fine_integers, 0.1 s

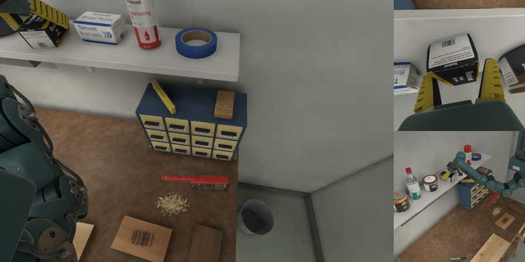R -310 507 1443, -15 57 -81, -97 -26 0, 92. Base. Camera 189 70 1672, -9 55 -83, 99 16 0
-30987,50678,144332,-21220,16271,6927,9200,0,0,0

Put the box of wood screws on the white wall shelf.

-30892,50085,144632,-21160,16220,7001,9200,-12,0,0
